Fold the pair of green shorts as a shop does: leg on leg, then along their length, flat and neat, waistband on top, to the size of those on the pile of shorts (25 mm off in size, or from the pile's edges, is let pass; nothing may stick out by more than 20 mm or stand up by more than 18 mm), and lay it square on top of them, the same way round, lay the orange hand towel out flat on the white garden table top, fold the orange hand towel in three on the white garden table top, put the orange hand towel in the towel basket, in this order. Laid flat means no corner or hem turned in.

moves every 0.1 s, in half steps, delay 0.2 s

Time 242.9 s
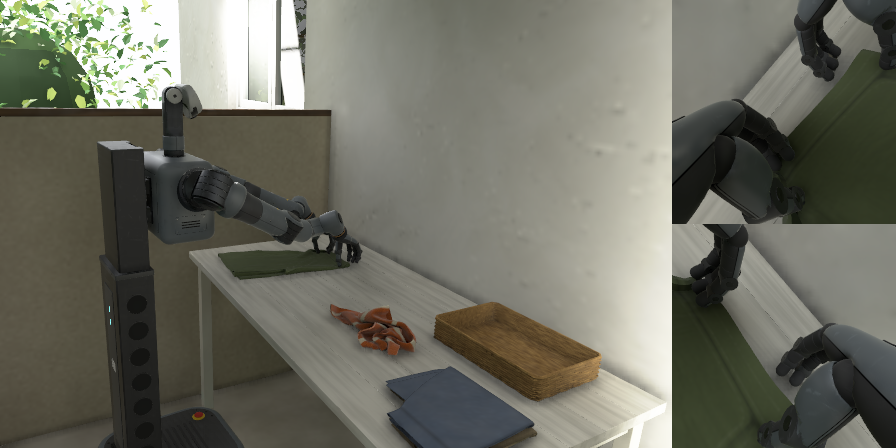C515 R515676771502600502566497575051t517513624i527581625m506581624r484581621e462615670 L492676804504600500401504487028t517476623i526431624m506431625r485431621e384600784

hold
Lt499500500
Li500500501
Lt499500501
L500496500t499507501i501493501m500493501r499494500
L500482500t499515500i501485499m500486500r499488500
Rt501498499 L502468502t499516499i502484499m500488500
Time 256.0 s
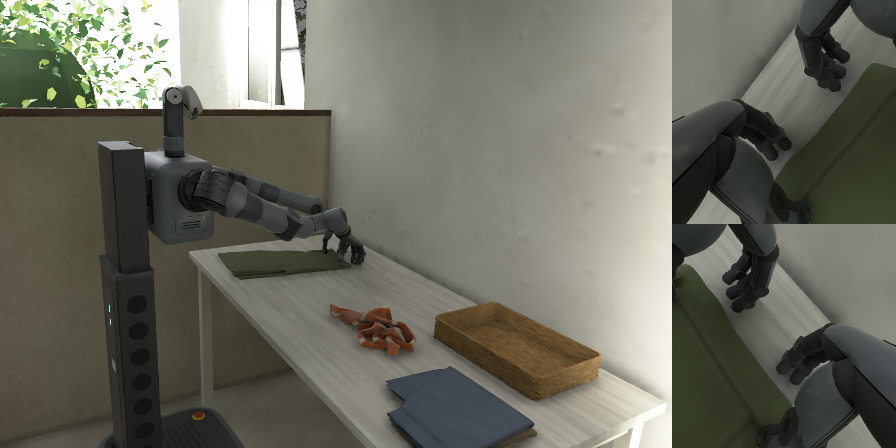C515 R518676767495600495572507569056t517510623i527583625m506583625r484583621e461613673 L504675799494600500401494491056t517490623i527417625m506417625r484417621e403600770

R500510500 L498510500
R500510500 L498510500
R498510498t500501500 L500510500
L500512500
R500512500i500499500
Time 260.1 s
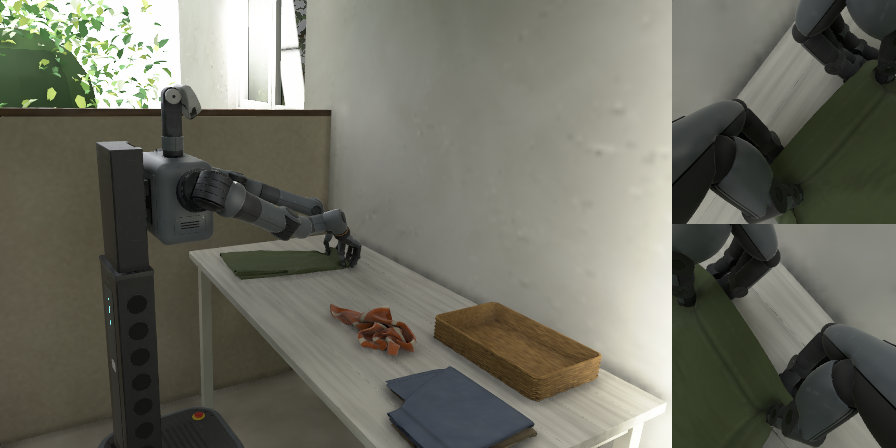C515 R517677768495600496572506569001t516530623i524548624m506546624r487547621e460613674 L503677799493600500401493491003t517472623i523453623m506453625r487453621e404601767

Lt505462483i498520489
R506516497
hold
Lt505461483
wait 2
R502502496500502498500 L500498502500500498500
R499488494502502496500 L498484502502500496500
R497476494501500494500t505538483 L494474503503500494500
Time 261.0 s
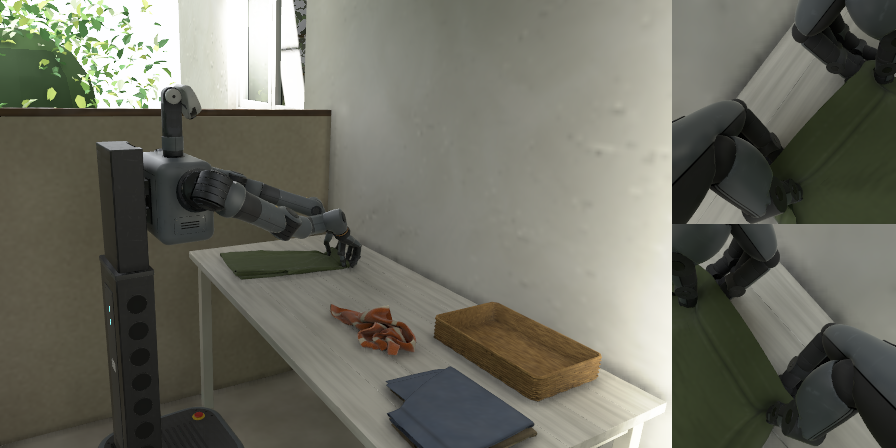C515 R517677768495600496572506569000t517530623i524548624m506546624r487547621e461613674 L504677799494600500401494490002t517471623i523453624m506452625r487453621e404601767

R493466491501500492500 L490466499503500492500
R487462491503500490500 L484460500503500492500
R485464491503500490500i498477488 L482460500503500492500
R483464492503500490500 L480462500503500490500
R481464492505500489500 L476462500505500489500i498522488
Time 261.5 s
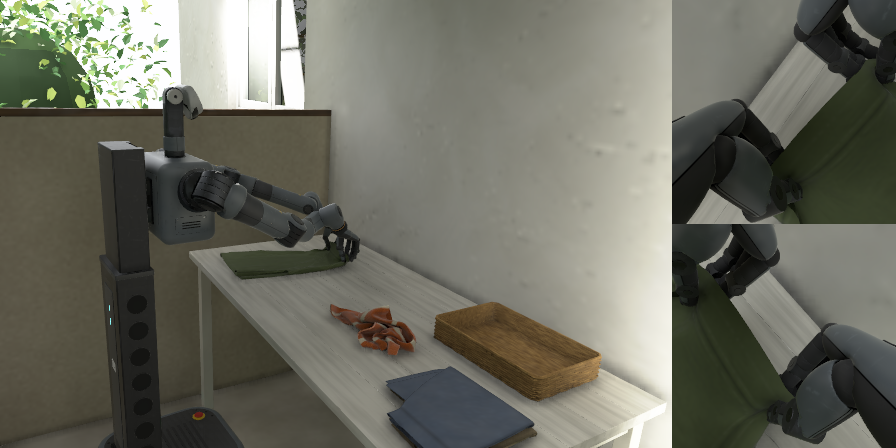C515 R515669766502600498573500568000t516532623i524549624m506547624r487547621e465616666 L502670798499600502400499491002t517471623i524452624m506453625r487453621e394597778

R477462492505500489500t506537482 L472460499505500489500e449478533
R473462490503500490500 L470458497505500487500
R469464491503500490500 L468462497505500487500
R469470491505500487500 L466466497505500489500
R469472491505500487500 L466468497505500489500
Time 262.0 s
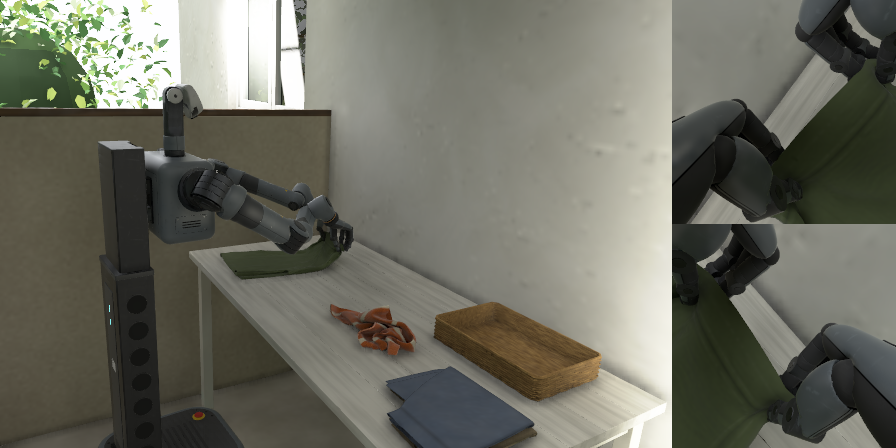C515 R510658765512599503572490568000t516532623i524549624m506547624r487547621e467619658 L496658797510599506401510491001t517470623i524452624m506452625r487453621e380593787

R467474491505500487500e504506480 L466472497505500487500
R465476489505500487500 L463472495505500485500
R463476489505500487500 L461474496507500485500
R463480489505500487500 L461476496507500487500
R463482489505500487500 L459478496505500487500
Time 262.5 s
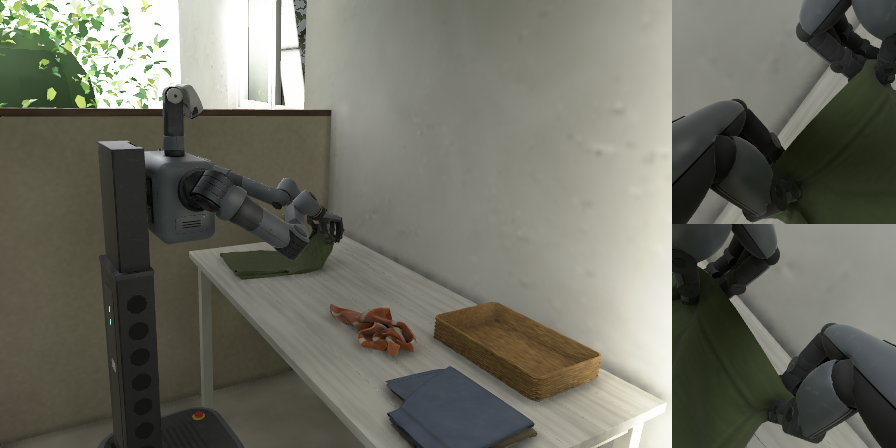C515 R501650763523597508570478568000t516532623i524549625m506547624r487547621e467622653 L488650795521597511403522492001t517470623i524452624m506452625r487453621e365593792

R465484489505500487500 L461482496505500489500
R465486489503500490500 L461484494505500489500
R465488491503500490500 L463486495505500489500
R467492493503500492500 L466490497505500489500
R481498494502500496500 L480494500
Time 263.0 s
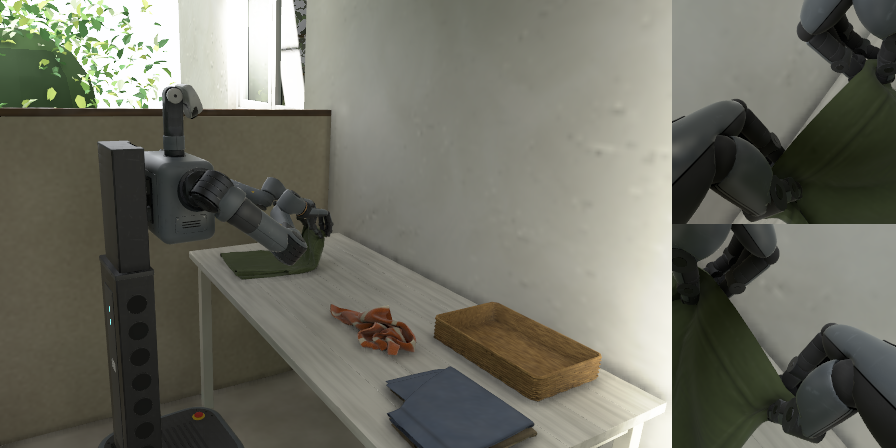C515 R491644761534593512567467566000t516533623i524549625m506547624r487547621e466625649 L478644793532593516406533493001t517470623i524451624m506452625r487453621e351595793

L492498503
hold
hold
hold
R475500490503500492500e501504492 L473498492505498491500
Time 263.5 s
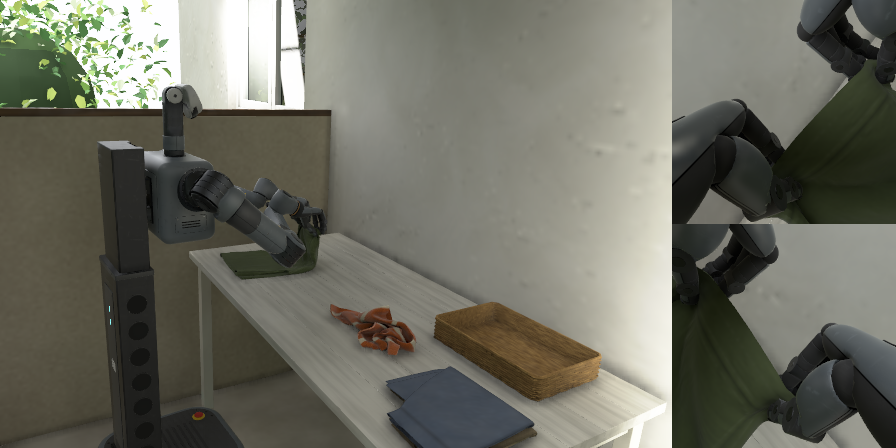C515 R487643760538591514566463565000t516533623i524549625m506547624r487547621e465626648 L473643792536591517408538494001t517470623i524451624m506452625r487453621e345596792

R448500481507500485500e495512484 L450498479509498485500
R437498474506500483500e491516485 L439498474508498483500
R441498475506500483500 L441496473508498483500
R467502487503500490500 L464500483505500489500
hold
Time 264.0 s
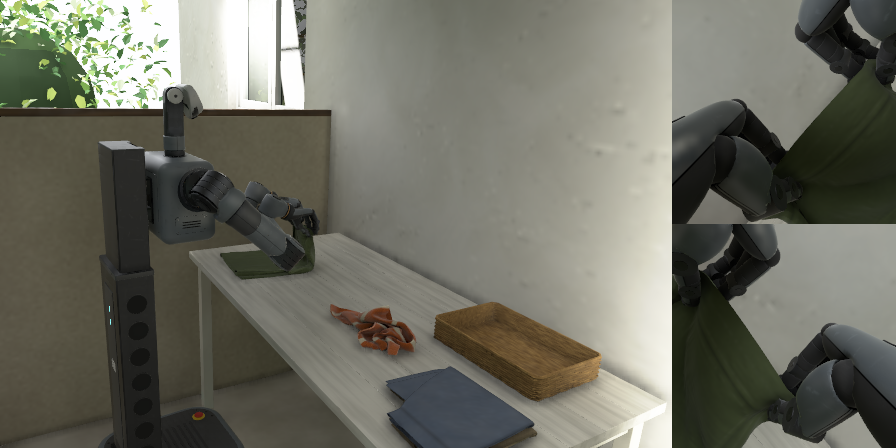C515 R478642756546587517562455564000t516533623i524549625m506547624r487547621e464628646 L465642788544587522411546495001t517470623i524451624m506452625r487453621e335601790

R502504502
R504504500500500500500 L504502502
hold
R498500498 Le500494502
hold
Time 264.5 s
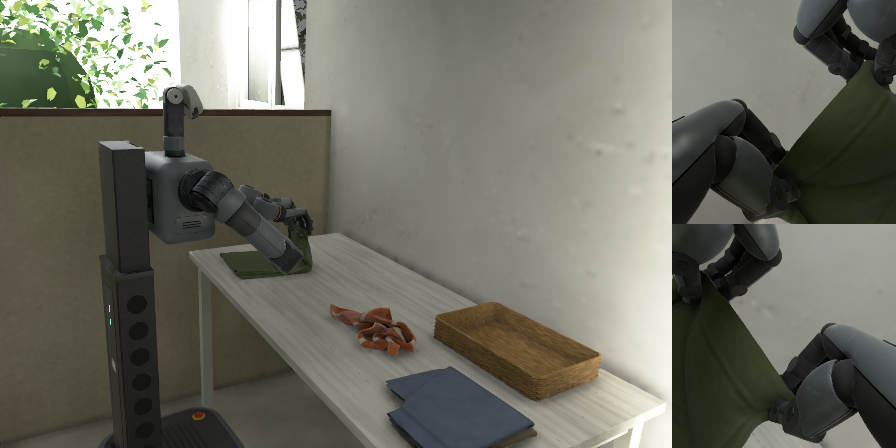C515 R474642755550585519560451563000t516533623i524549625m506547624r487547621e463630645 L461642786548585524413550496001t517469623i524451624m506452625r487453621e329603787

hold
hold
L498502500
B496500500
B486500500
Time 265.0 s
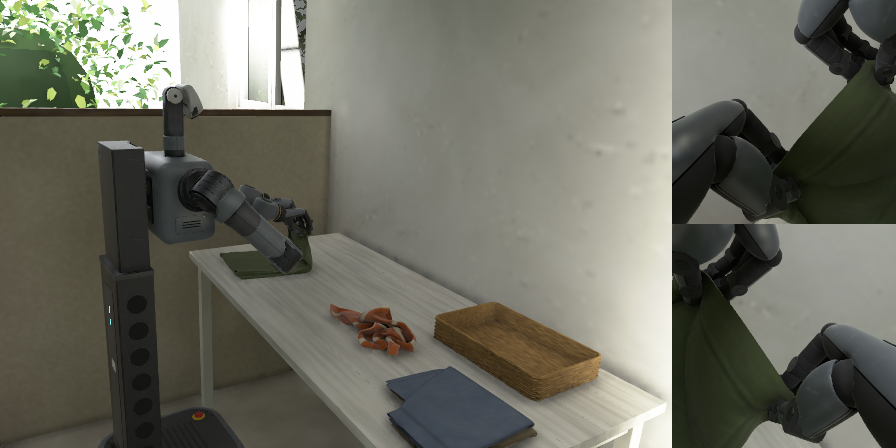C515 R474642755550585519560451563000t516533623i524549625m506547624r487547621e463629645 L461642786548585524413550496001t517469623i524451624m506452625r487453621e329603787

B472500500
B459500500
B449500500
R494498497 B443500500
B443500500
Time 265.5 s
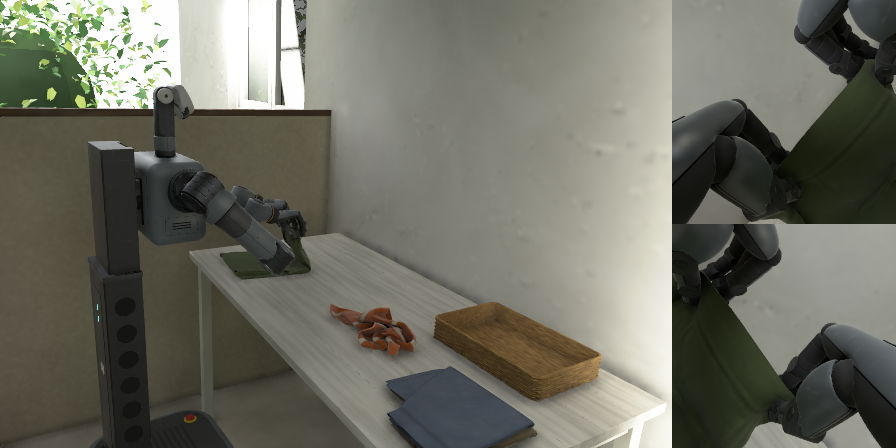C515 R466642749550585518560451563000t516533623i524549625m506547624r487547621e454629639 L452642780547585523413550496001t517469623i524451624m506452625r487453621e320603781

B447500500
B456500500
B467500500
B481500500
hold
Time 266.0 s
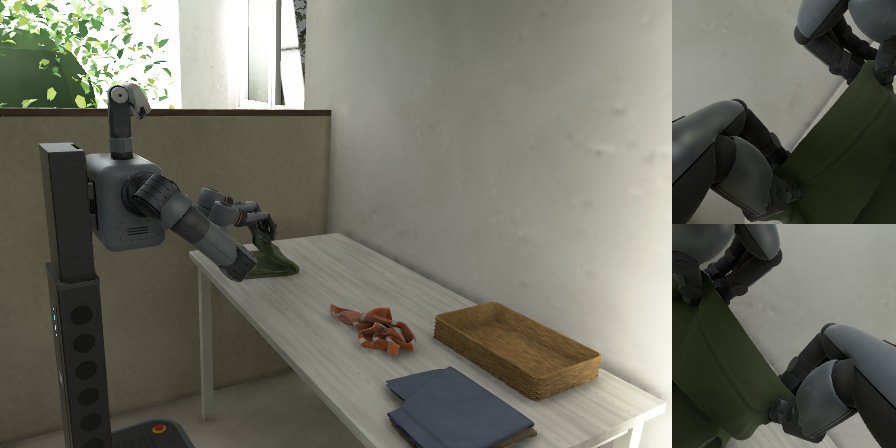C515 R440641732550584519560450563000t516533623i524549625m506547624r487547621e429630623 L427641763548584524414550496001t517469623i524451624m506452625r487453621e296603765

R506506503
hold
hold
hold
hold
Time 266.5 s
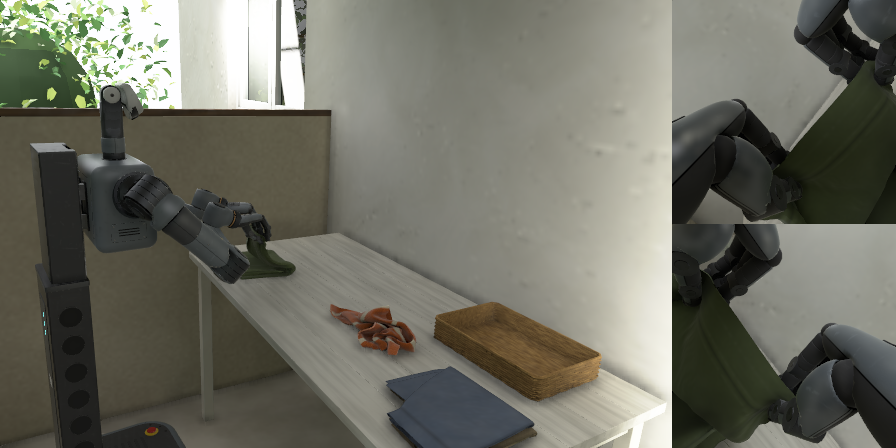C515 R437642730550585519560451563000t516533623i524549625m506547624r487547621e425630620 L424642761548585524413550496001t517469623i524451624m506452625r487453621e292603762

hold
hold
hold
hold
hold
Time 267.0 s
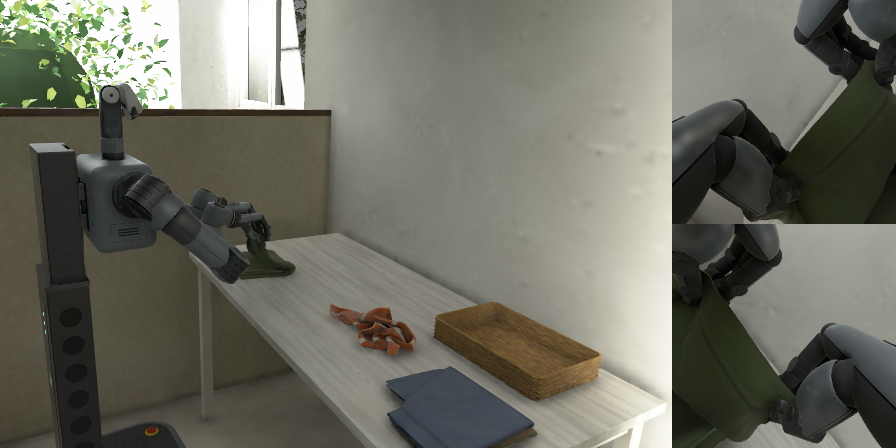C515 R437642730550585519560451563000t516533623i524549625m506547624r487547621e425630620 L424642761548585524413550496001t517469623i524451624m506452625r487453621e292603762

hold
hold
R485510495502500496500 L487510495502500496500
R471520493503500492500 L473520490503500492500
R465524489505500489500 L465524489503500490500
